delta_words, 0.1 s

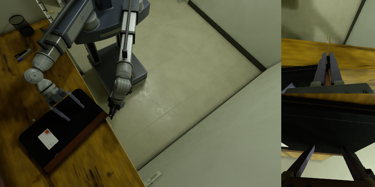R -289 682 154, 53 71 -47, 66 0 75, 80. L -107 730 162, -28 91 -31, 75 0 -66, 9. Camera 1522, 7 93 37, 100 -7 0

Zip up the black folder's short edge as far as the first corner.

R down 2 tipaway 1 tipleft 1 L right 5 up 9 away 7 tipnear 3 tipleft 3 close 1
